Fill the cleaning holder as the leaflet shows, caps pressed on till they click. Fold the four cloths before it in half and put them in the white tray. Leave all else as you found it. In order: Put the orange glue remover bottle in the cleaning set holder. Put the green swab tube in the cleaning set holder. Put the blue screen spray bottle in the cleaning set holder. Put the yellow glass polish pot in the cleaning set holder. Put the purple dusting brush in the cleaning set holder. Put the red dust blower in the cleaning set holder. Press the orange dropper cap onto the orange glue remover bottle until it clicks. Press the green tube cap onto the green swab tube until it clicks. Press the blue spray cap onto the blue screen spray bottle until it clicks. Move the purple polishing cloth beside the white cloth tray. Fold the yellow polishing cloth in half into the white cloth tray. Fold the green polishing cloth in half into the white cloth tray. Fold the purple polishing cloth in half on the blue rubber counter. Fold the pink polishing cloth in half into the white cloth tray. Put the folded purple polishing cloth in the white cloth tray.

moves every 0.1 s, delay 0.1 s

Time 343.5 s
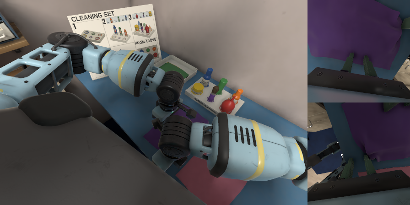C551 R517626283500600501573499569031e588558255 L517625321500600500428500431030e444555341 E536552

R500502494
R500502494
R500502494
R500502494
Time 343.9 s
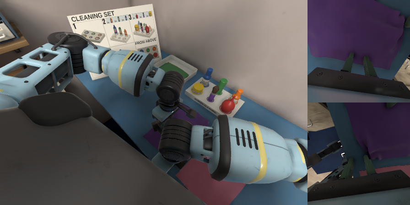C551 R517626281500600501573499569031e588558254 L517625321500600500428500431030e444555341 E536552

R500502494
R500502494
R500502494
R500502495
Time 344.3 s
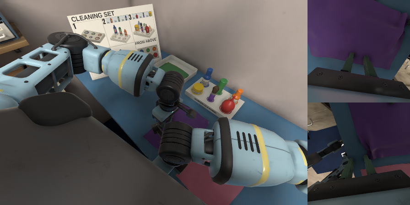C551 R517626280500600501573499569031e589558254 L517625321500600500428500431030e444555341 E536552

R500502496
R500502496
hold
hold
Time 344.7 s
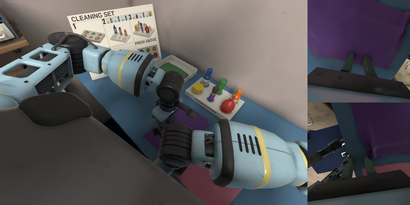C551 R517626278500600501573499569031e589558254 L517625321500600500428500431030e444555341 E536552

hold
R500500498 L500502500
R500499498 L500500500
R500496499 L500497499
R501493500 L500494499
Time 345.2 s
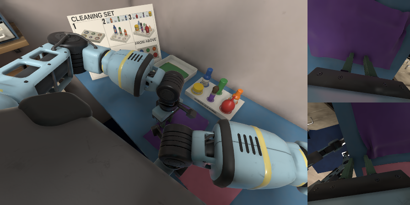C551 R517626278500600500573500569031e589558254 L517625320500600500428500431030e444555341 E536552

R501490500 L500492499
R501489499 L501490499e502492501
R505489498 L503490497
R511490498 L506490493
